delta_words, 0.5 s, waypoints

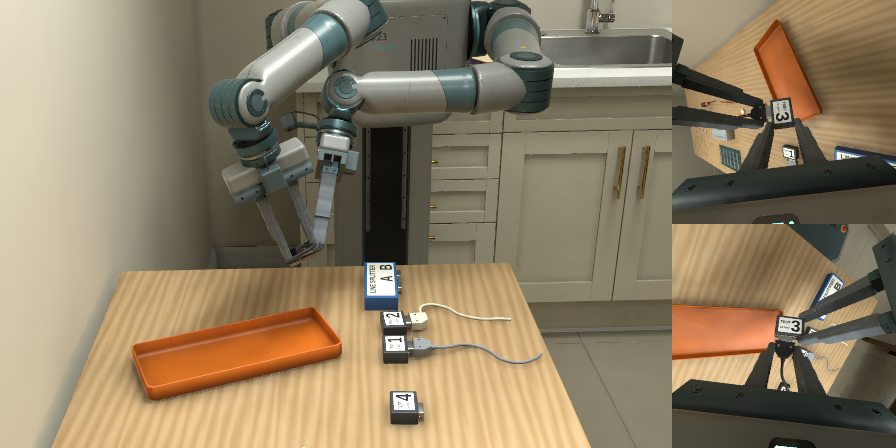R -66 634 1315, 31 95 8, 90 -32 29, 34. L -38 650 1370, -17 80 -58, -7 58 81, 39. Camera 1613, 0 41 91, 100 1 0

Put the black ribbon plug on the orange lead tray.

R right 1 up 20 near 29 tipnear 1 close 10 L left 1 down 2 away 4 tipaway 1 close 10
